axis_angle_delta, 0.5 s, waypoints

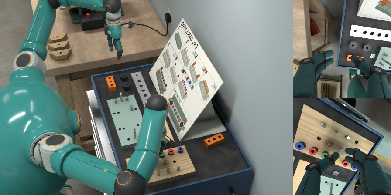R 384 -284 67, -7 -7 -99, -90 -42 9, 14, tips 0 -16 145, 12 15 146, -12 14 146. L 434 269 127, 1 0 -100, 0 -100 0, 43, tips 0 31 145, 12 -29 147, -12 -29 147. Base. Camera 9 -1226 1313, 25 68 -69, 93 -36 -2

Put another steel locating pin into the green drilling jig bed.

right position: 0.2 0.1 -2.5; gripper: 1.4; thumb: 0.0 0.0 0.0; index: 0.0 -0.1 0.0
left position: 0.0 0.0 0.0; gripper: 4.3; thumb: 0.0 0.1 0.0; index: 0.0 0.0 0.0; middle: 0.0 0.0 0.0
base: 0.0 0.0 0.0
